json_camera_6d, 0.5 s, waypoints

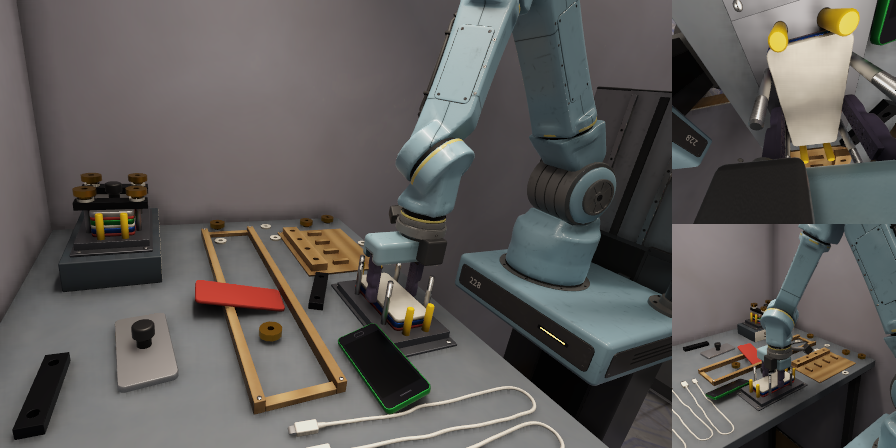R 108 96 582, -11 93 35, -91 5 -42, 57. Camera 318, 11 -93 -34
{"arm": {"position": [0.108, 0.096, 0.582], "rotation": [0.402, 0.365, -0.840, -0.909, 0.046, -0.415], "gripper": 0.057}}

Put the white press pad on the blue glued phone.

{"arm": {"position": [0.111, 0.093, 0.583], "rotation": [0.402, 0.368, -0.839, -0.909, 0.048, -0.414], "gripper": 0.072}}
